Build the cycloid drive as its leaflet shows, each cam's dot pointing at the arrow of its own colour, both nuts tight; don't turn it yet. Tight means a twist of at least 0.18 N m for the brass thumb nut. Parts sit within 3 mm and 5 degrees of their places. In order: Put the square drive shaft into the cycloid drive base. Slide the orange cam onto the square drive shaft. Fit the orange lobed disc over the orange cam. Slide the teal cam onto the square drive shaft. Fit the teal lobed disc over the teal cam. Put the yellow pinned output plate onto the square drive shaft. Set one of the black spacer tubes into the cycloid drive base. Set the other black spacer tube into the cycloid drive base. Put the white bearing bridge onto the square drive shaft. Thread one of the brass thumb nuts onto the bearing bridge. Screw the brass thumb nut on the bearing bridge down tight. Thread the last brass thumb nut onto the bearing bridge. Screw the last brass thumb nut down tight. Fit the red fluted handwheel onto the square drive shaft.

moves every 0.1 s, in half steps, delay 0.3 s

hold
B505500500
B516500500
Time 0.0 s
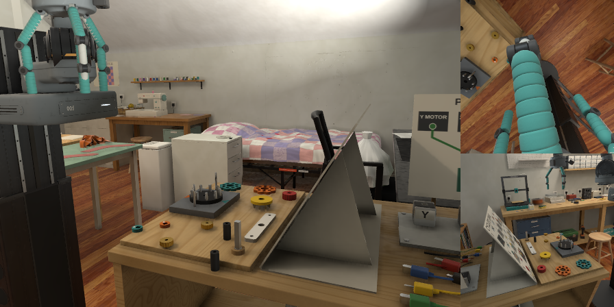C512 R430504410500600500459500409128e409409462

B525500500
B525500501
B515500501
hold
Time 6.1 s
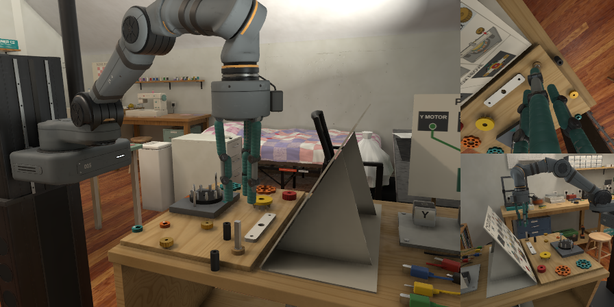C512 R504550402500600500463500407034e459475440

R492530503500506500500
R494534502
R496536500
R500534500
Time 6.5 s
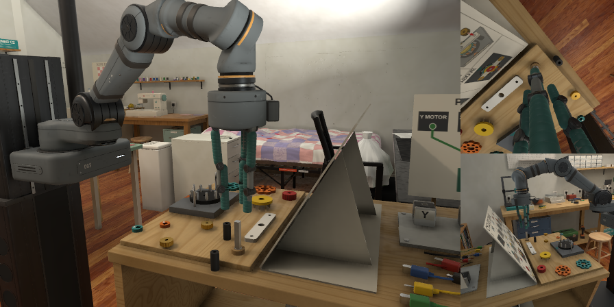C512 R502556403500600500459500409034e458474441

R500532500
R500528500
R500520500
R500512500
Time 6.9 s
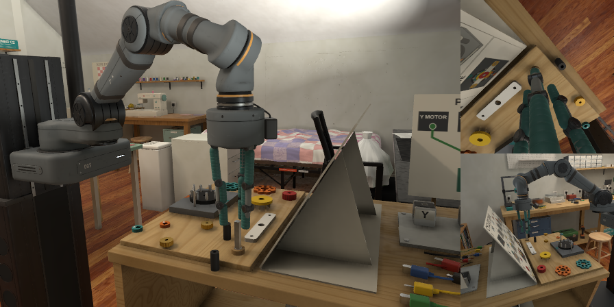C512 R501564403500600500458500409034e459475441

R500506500
hold
hold
hold
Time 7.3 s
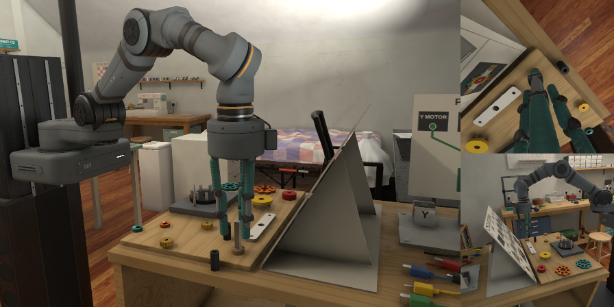C512 R501567403500600500458500409034e460476440

R500500500500500498475
hold
hold
hold
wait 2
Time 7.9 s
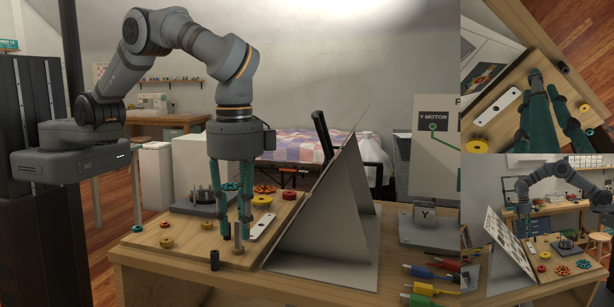C512 R501567403501600500458501409026e459475440

hold
hold
hold
hold
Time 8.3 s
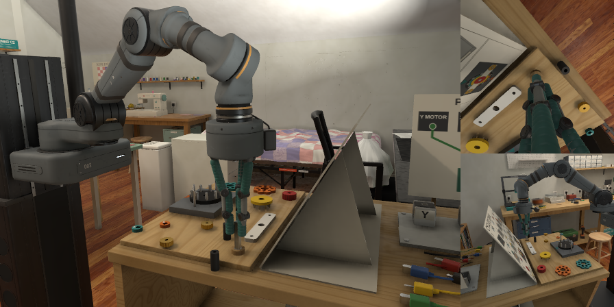C512 R501567403501600500458501409011e459475440

R500490500
R500478502
R498464506
R495454516
R492448533500498502500
R486448553500496502500
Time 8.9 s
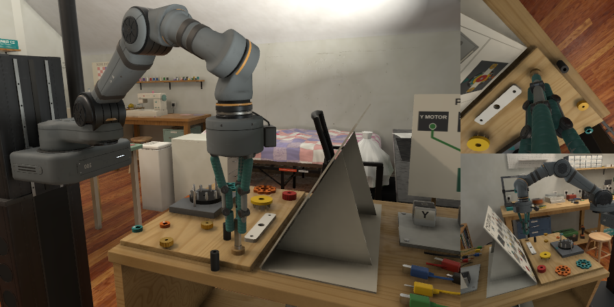C512 R501564403501600500458501409011e458474441

R481454573500494500500
R474464586500494500500
R471480594500494502500
R473492598502492502500
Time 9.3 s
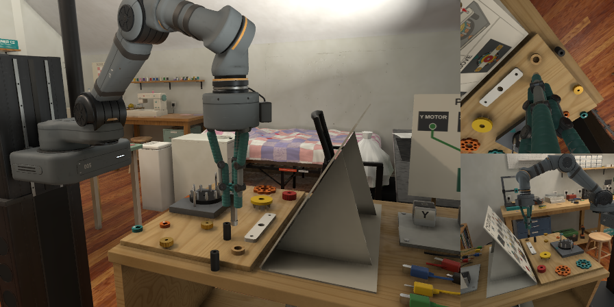C512 R499552411501600500460500408011e453464451

R473498598502492502500
R471500600502492502500
R471504600502492502500
R471508598500494502500
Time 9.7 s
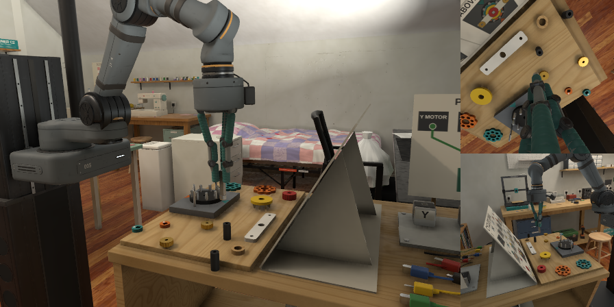C512 R493549432501600499466500406011e446454467

R474518590502494502500
R476526581502494502500e488492549
R482532561502494502500
R489532545
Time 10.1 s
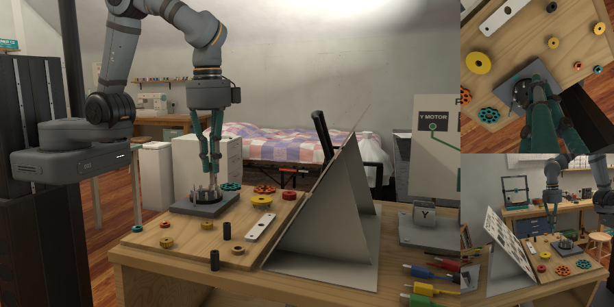C512 R487550454501600499471499404011e439449480

R492524526
R495516510
R500508504
hold
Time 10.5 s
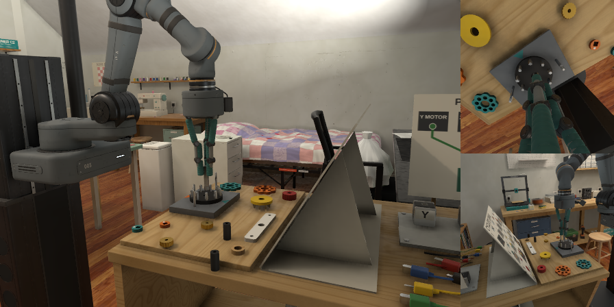C512 R483557467500600499474500403011e439449486

R500500500
hold
hold
R498502500500504498500
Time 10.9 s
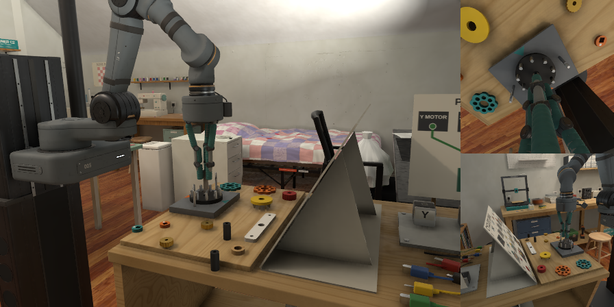C512 R483558467500600500474500403011e440449486

R498504500498508496500
R500506500498506498500
R500506500500504500500
R500506500
R500506500
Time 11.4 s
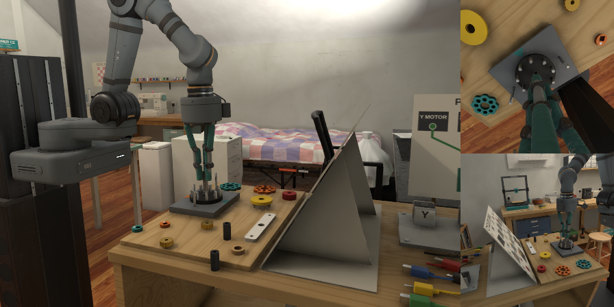C512 R483559468502600499470500405011e439449487

hold
hold
hold
R500502500
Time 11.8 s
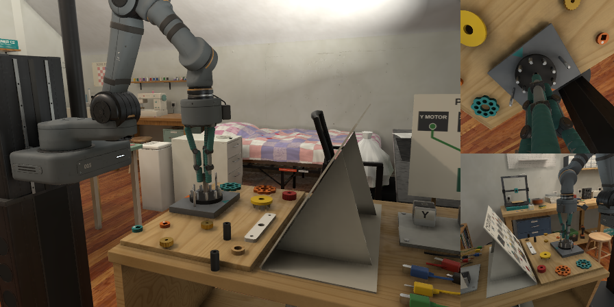C512 R483561468502600499469500405011e440449486

R500506500498500500500
R500508500
R500508500
hold
hold
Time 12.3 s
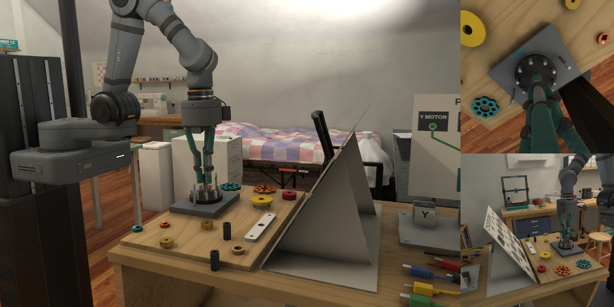C512 R483561468502600499469499405011e440449486

hold
R500500500500500500507
hold
hold
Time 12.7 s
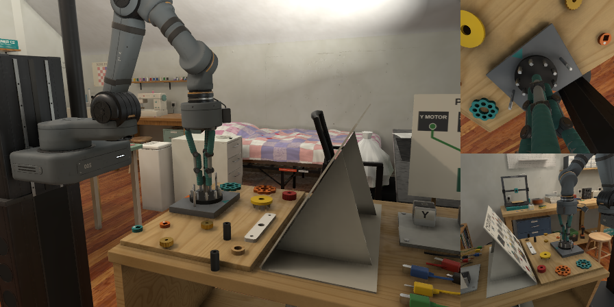C512 R483562468502600499469499405011e441450486

hold
hold
hold
R500490500
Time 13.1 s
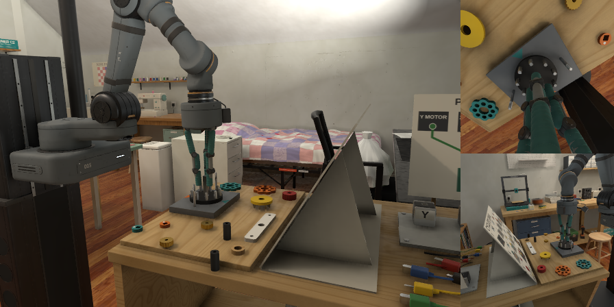C512 R483562468502600499469499405018e441450486

R500480500
R500468500
R498460498500500500503
R491458487500502500500
R484462475502506500508
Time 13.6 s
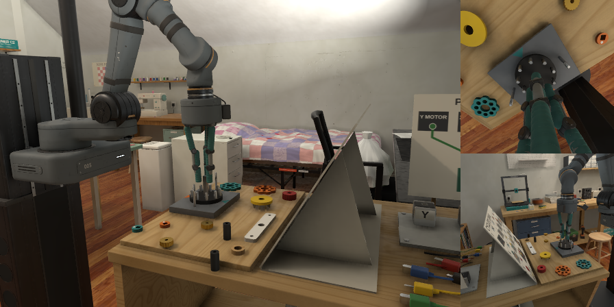C512 R483558468502600499469499405018e438449487

R473476458502508500500
R462490441500512502507
R457506435500514502500
R455522431502514502505
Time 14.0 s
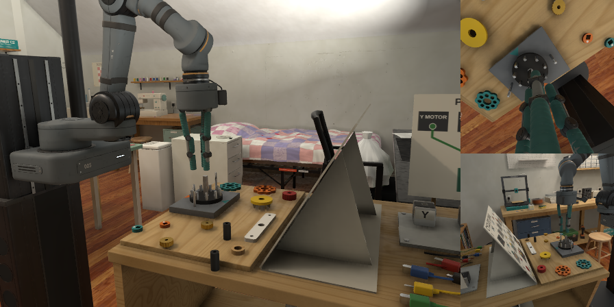C512 R479550462503600499466500406027e432447486

R453534430502514502500
R455542431500514502500
R460546441500512502500
R467548452498510500500
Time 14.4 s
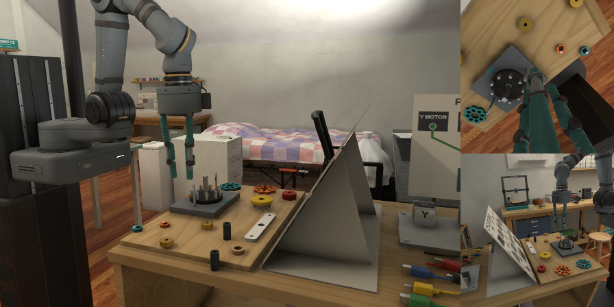C512 R469554447501600500456501410035e430448478

R480546469498506500500
R491540485
R496528496
R498518500
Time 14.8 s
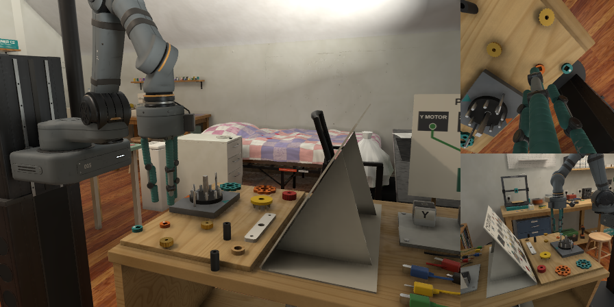C512 R462565436501600500449501414035e433450467

R500508502
hold
R502500500
hold
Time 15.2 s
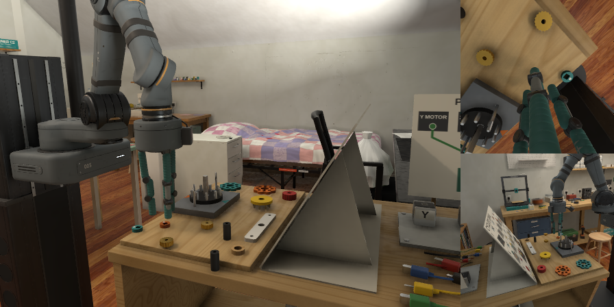C512 R461569436500600500449500414035e435451464

hold
R500504500
R498508500500502500500
R498514500
R500518500
